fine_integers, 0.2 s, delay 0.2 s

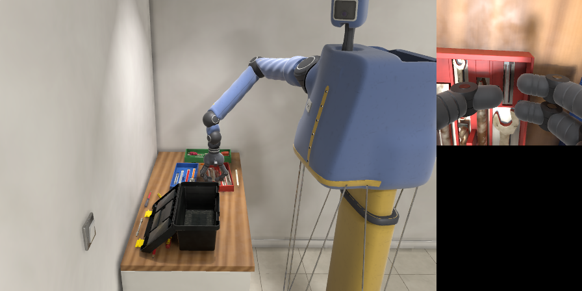R 456 -557 48, 1 1 -100, 100 -8 1, 12, tips 0 -18 159, 15 17 160, -15 17 160. Base. Camera 718 1294 1061, -14 -91 -39, -99 15 1
45599,-55725,4826,-23026,-21324,-202,1233,0,-1807,15871,1517,1696,16044,-1517,1656,16012,0,0,0

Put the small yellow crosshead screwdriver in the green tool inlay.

45862,-52587,8574,-22162,-20814,-1668,4042,0,-3285,15970,1517,3049,16044,-1517,3033,16019,-1,-1,2
